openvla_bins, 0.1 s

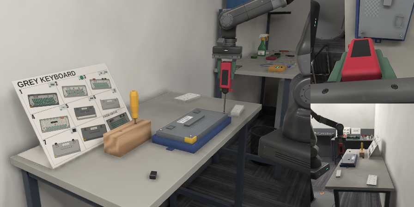R 293 -114 1203, 2 96 29, -90 -10 41, 42. Base. Camera 448, -2 -96 -28

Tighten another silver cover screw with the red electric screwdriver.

128 128 128 128 128 128 65 128 128 128
